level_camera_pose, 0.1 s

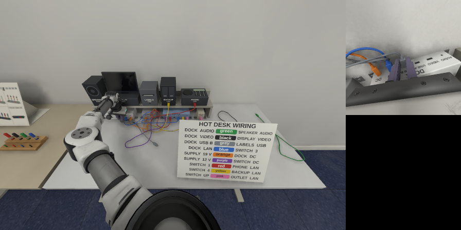R -386 600 605, -15 97 20, -99 -15 -1, 16. Base. Head 0 43. Camera 629, 0 68 73, 100 0 0
R404650401485597520401485499016 B500500500 E500500

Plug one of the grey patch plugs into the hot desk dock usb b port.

R404650401485597520401485500027
